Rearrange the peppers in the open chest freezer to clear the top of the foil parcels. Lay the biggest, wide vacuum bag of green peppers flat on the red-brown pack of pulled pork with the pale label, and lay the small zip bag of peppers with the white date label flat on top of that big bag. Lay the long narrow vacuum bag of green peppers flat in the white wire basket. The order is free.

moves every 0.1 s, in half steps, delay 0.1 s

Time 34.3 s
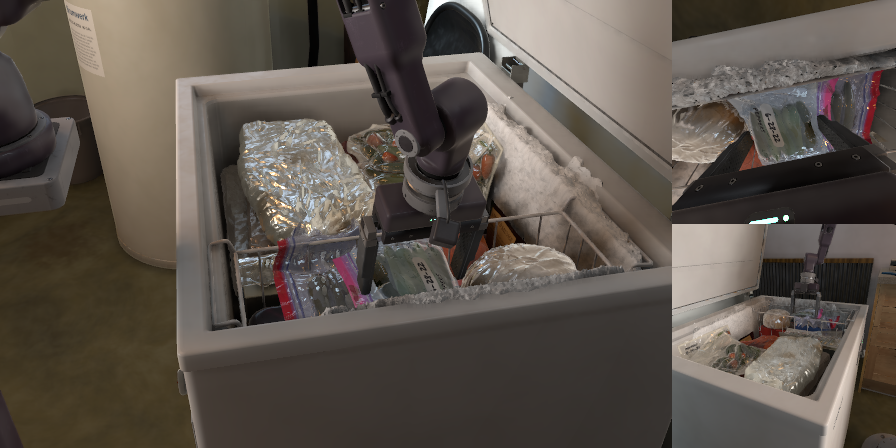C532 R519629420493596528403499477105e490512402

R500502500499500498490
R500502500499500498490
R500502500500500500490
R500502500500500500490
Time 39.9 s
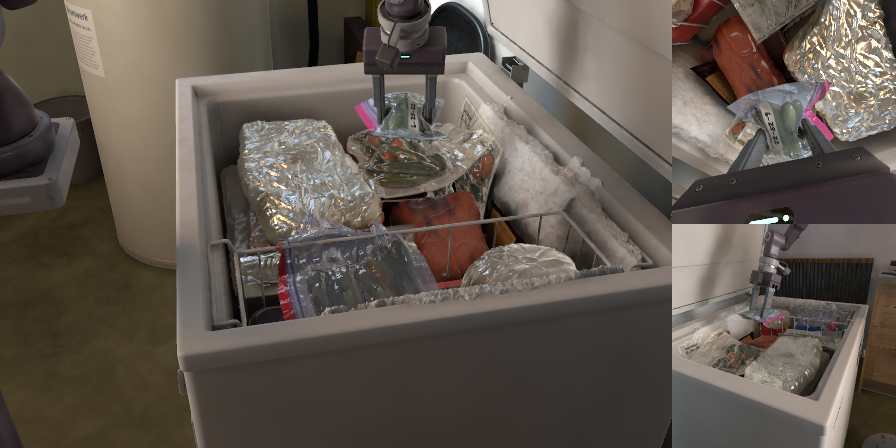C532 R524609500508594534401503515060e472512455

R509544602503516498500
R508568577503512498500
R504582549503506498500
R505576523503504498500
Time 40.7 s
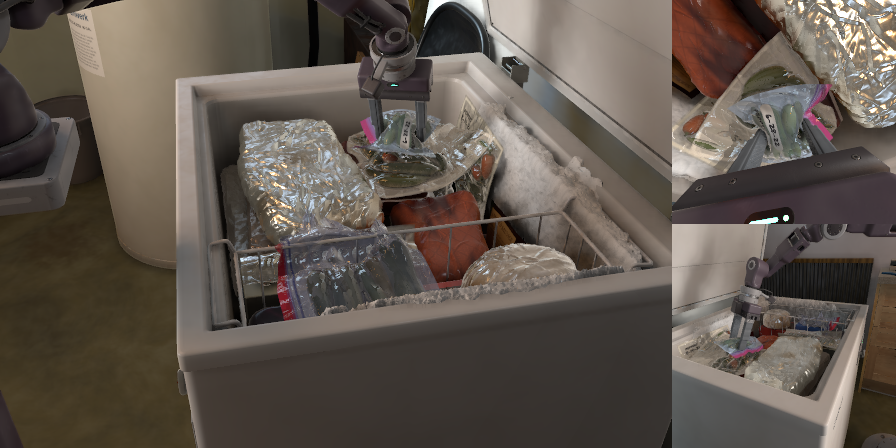C532 R525630520512593535403503525060e471538464

hold
R501506497
R501504497
hold
hold
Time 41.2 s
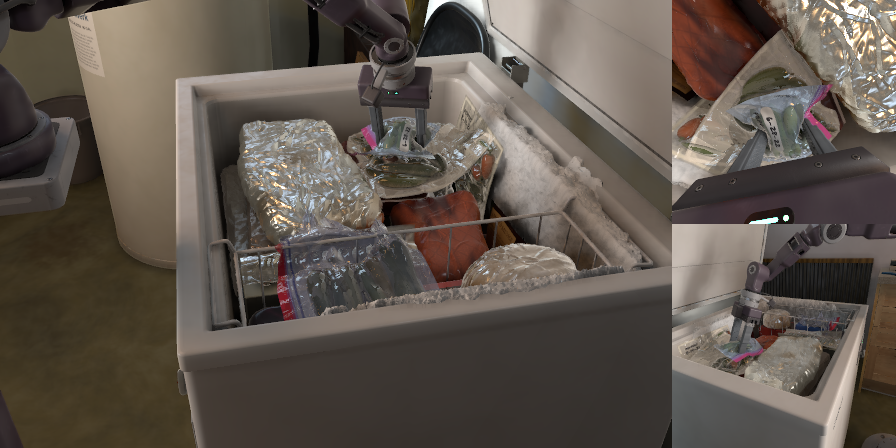C532 R525632520513592536403504525059e471540464

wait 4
R501504497498500501537
hold
hold
hold
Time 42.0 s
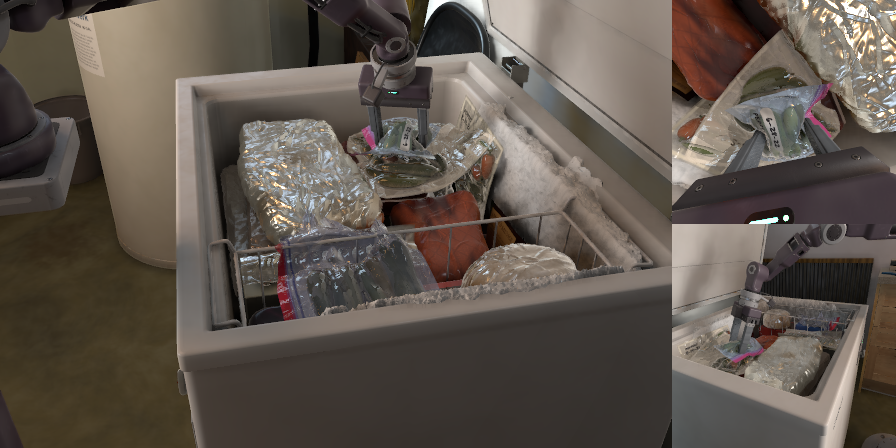C532 R525632520512593535403503525087e471541464

hold
hold
hold
R499492498
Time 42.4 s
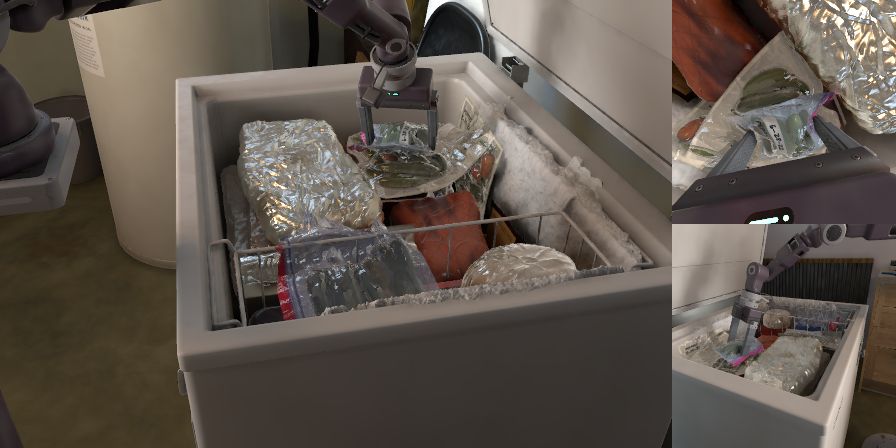C532 R525632520512593535403503525096e471541464

R498478497e502468496
R498454492
R497430488
R490416473498506501500
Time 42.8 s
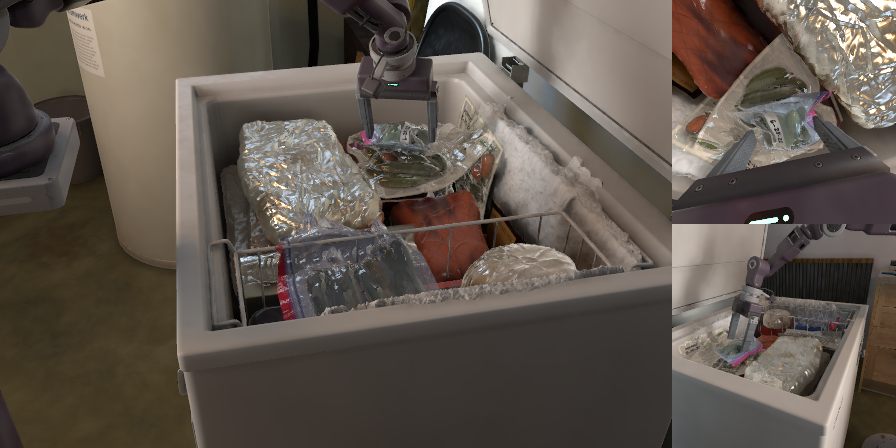C532 R525624518513593535403503525097e471532463

R482414455495514503500
R472434435493524507500
R465464423491532508500
R462490415489538509500
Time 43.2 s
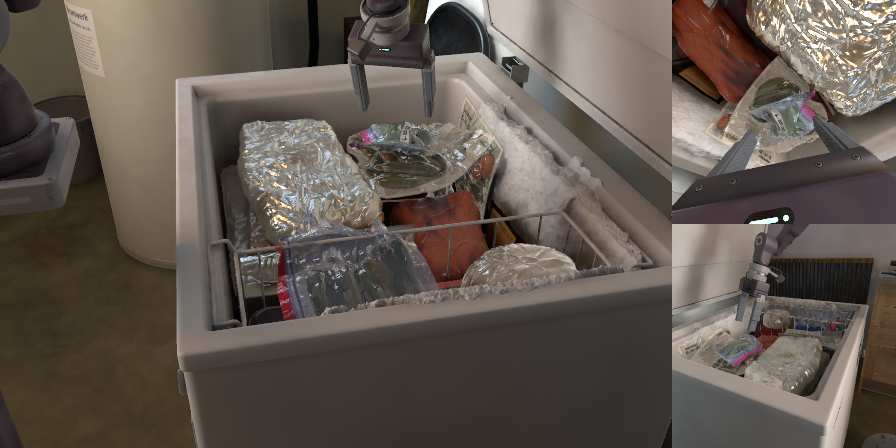C532 R520611507515594530408502539097e465511462

R461500414486538508500
R462502415486538508500e476458496
R462502415487538510500
R461502414487540510500
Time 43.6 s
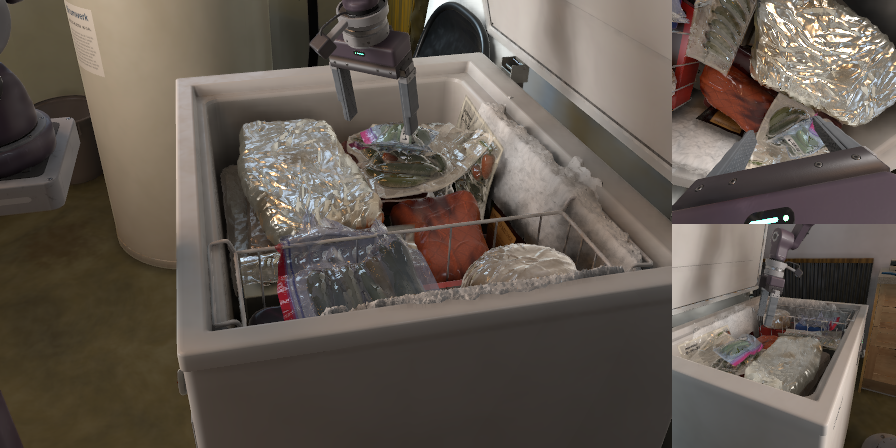C532 R513611493516597521419501558097e461504461

R461502414487540510500
R461500414486540508500
R461500414487540510500
R459502415487540510500
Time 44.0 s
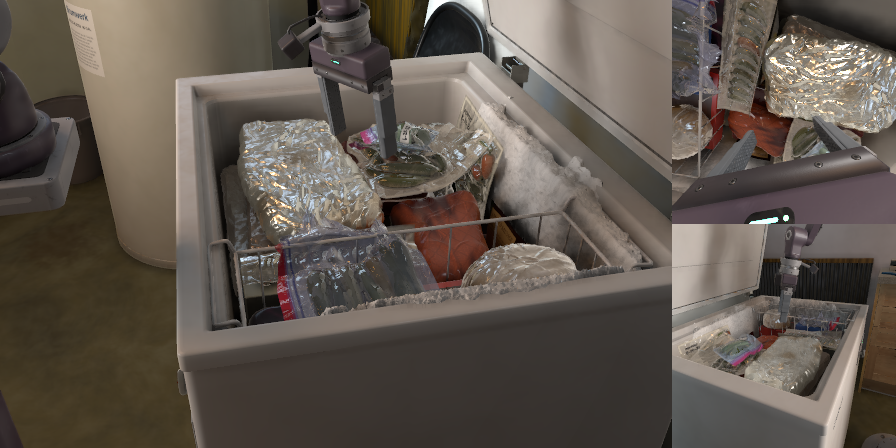C532 R505611475514599508439502580097e456496460

R459502415487538510500
R461506418486538508500
R465514423486540508500e496502505
R471524433487538510500
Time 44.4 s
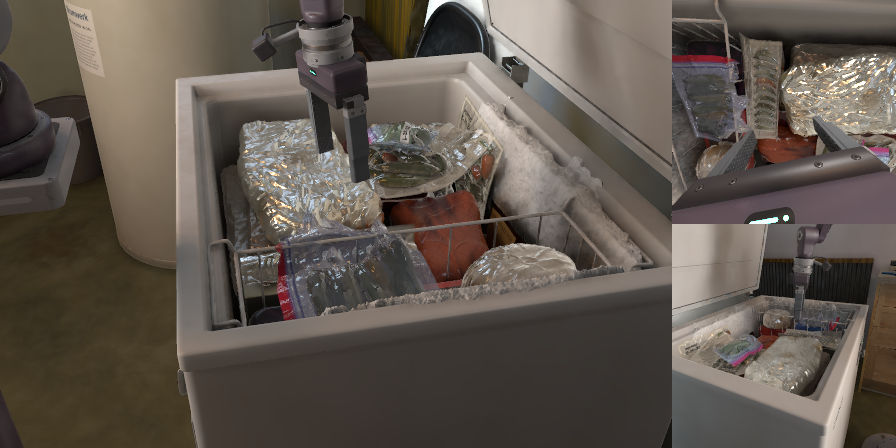C532 R497612459508600498462506592097e454494460

R479532447489534509500
R485536464490526506500
R493534481493520504500
R498524492497512502500
